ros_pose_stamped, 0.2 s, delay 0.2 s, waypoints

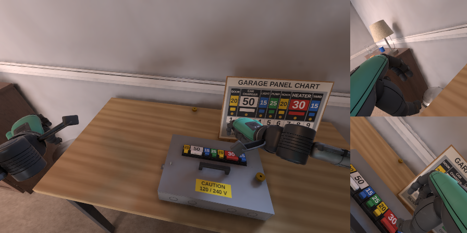R 437 -222 149, 22 1 -98, 97 12 22, 34, tips 14 13 124, 15 81 125, 6 43 74, -10 40 66, -21 39 59. L 468 359 196, 52 17 -84, -57 -66 -48, 48, tips 15 -15 124, 24 -78 125, 6 -78 125, -10 -40 66, -21 -39 60. Base. Camera 123 -6 553, 74 -5 -67, -6 -100 0
right_pose: {position: {x: 0.4368, y: -0.2215, z: 0.1487}, orientation: {x: 0.657, y: 0.745, z: 0.076, w: 0.080}}
right_gripper: {position: 0.0344}
right_thumb: {thumb_x: 0.0143, thumb_y: 0.0127, thumb_z: 0.1238}
right_index: {index_x: 0.0150, index_y: 0.0810, index_z: 0.1250}
right_middle: {middle_x: 0.0064, middle_y: 0.0432, middle_z: 0.0744}
right_ring: {ring_x: -0.0096, ring_y: 0.0400, ring_z: 0.0660}
right_little: {little_x: -0.0214, little_y: 0.0388, little_z: 0.0594}
left_pose: {position: {x: 0.4677, y: 0.3586, z: 0.1959}, orientation: {x: -0.886, y: 0.368, z: -0.215, w: 0.183}}
left_gripper: {position: 0.0482}
left_thumb: {thumb_x: 0.0153, thumb_y: -0.0147, thumb_z: 0.1242}
left_index: {index_x: 0.0236, index_y: -0.0780, index_z: 0.1250}
left_middle: {middle_x: 0.0060, middle_y: -0.0778, middle_z: 0.1248}
left_ring: {ring_x: -0.0097, ring_y: -0.0401, ring_z: 0.0660}
left_little: {little_x: -0.0214, little_y: -0.0388, little_z: 0.0598}
base: {forward: 0.0000, left: 0.0000, turn_left: 0.000}

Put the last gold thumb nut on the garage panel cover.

right_pose: {position: {x: 0.4359, y: -0.2213, z: 0.1487}, orientation: {x: 0.657, y: 0.745, z: 0.076, w: 0.081}}
right_gripper: {position: 0.0349}
right_thumb: {thumb_x: 0.0144, thumb_y: 0.0126, thumb_z: 0.1238}
right_index: {index_x: 0.0150, index_y: 0.0808, index_z: 0.1250}
right_middle: {middle_x: 0.0065, middle_y: 0.0432, middle_z: 0.0745}
right_ring: {ring_x: -0.0097, ring_y: 0.0400, ring_z: 0.0660}
right_little: {little_x: -0.0212, little_y: 0.0388, little_z: 0.0595}
left_pose: {position: {x: 0.4667, y: 0.3587, z: 0.1963}, orientation: {x: -0.886, y: 0.368, z: -0.215, w: 0.182}}
left_gripper: {position: 0.0480}
left_thumb: {thumb_x: 0.0152, thumb_y: -0.0140, thumb_z: 0.1241}
left_index: {index_x: 0.0236, index_y: -0.0773, index_z: 0.1251}
left_middle: {middle_x: 0.0060, middle_y: -0.0776, middle_z: 0.1250}
left_ring: {ring_x: -0.0097, ring_y: -0.0401, ring_z: 0.0658}
left_little: {little_x: -0.0211, little_y: -0.0389, little_z: 0.0592}
base: {forward: 0.0212, left: -0.0017, turn_left: 0.271}
